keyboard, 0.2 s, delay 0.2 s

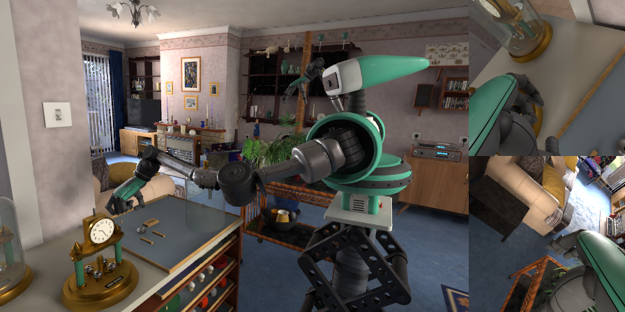R 325 10 1416, 1 100 1, -85 1 52, 96, tips 15 -12 123, 21 106 124, 4 106 125, -13 107 122, -28 104 102. L -346 397 806, 2 100 9, 81 -7 58, 27, tips 16 -18 107, 16 -76 107, 6 -43 74, -10 -40 66, -21 -39 59. Base. Camera 1332, 1 22 97, 100 -4 0

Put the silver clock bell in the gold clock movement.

L> d3 f30 w28 e5 j1
